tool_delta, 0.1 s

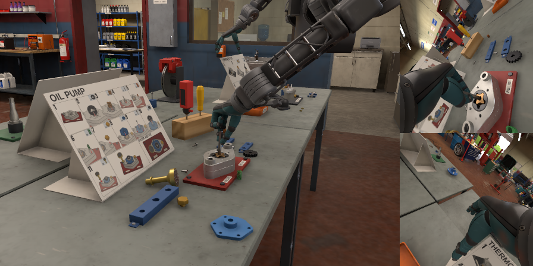R 153 108 1861, 0 100 0, -100 0 8, 96, tips 15 -12 123, 21 106 124, 4 106 125, -13 107 122. L 65 311 970, -27 96 2, 42 14 -90, 0, tips 17 -36 124, 16 -55 126, 7 -45 63, -10 -43 55. Base. Camera 417, 0 29 96, 100 -1 0

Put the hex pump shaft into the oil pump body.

R500500500 L501499501502501510500t501484494i503517493r500500500 B500500500
